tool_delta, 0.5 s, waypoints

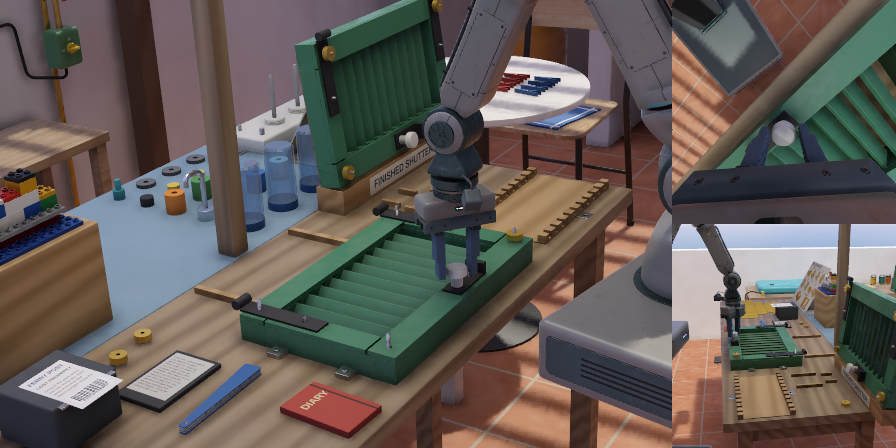R 136 747 1520, 0 100 0, -96 0 -28, 39. Base. Camera 1608, -2 40 92, 100 6 0

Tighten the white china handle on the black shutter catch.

R501500500500500629461
